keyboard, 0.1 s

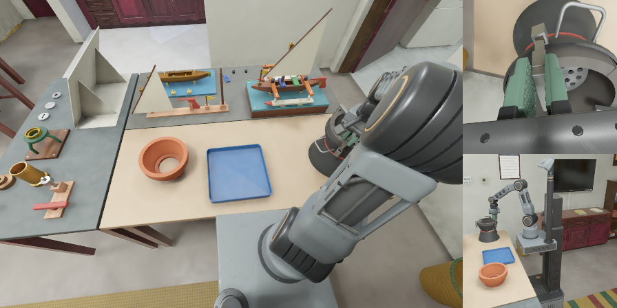R 382 492 377, 0 100 0, -58 0 81, 13. Base. Head -5 57. Camera 739, -1 84 54, 100 1 0

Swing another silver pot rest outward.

> e11 x13
